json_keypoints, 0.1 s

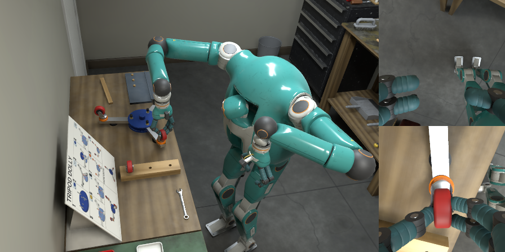R 413 -164 102, -1 1 -100, -100 -1 1, 14, tips 0 -15 143, 12 16 145, -12 15 146. L 310 306 208, -1 0 -100, 0 -100 0, 46, tips 0 32 129, 12 -31 130, -12 -31 130. Base. Camera 1003 880 1187, -43 -62 -66, -84 54 5
{"right": {"points": [414.2, -164.5, 221.6, 430.2, -163.6, 101.4, 396.5, -163.8, 101.7], "thumb": [0.0, -14.9, 143.4], "index": [11.5, 16.4, 145.1], "middle": [-11.5, 15.4, 145.6]}, "left": {"points": [311.0, 306.1, 328.3, 310.1, 272.8, 208.4, 310.3, 338.8, 208.2], "thumb": [0.0, 32.3, 129.5], "index": [11.5, -30.8, 130.3], "middle": [-11.5, -30.8, 130.1]}, "base": [0.0, 0.0, 0.000]}

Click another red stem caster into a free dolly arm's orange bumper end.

{"right": {"points": [414.2, -164.4, 215.4, 423.4, -163.6, 95.4, 403.4, -163.7, 95.5], "thumb": [0.0, 10.6, 129.6], "index": [11.5, -4.4, 136.2], "middle": [-11.5, -6.5, 135.6]}, "left": {"points": [311.1, 306.4, 328.5, 310.2, 273.2, 208.6, 310.4, 339.0, 208.4], "thumb": [0.0, 31.6, 129.6], "index": [11.5, -31.1, 130.3], "middle": [-11.5, -30.6, 130.1]}, "base": [0.0, -0.2, 0.000]}
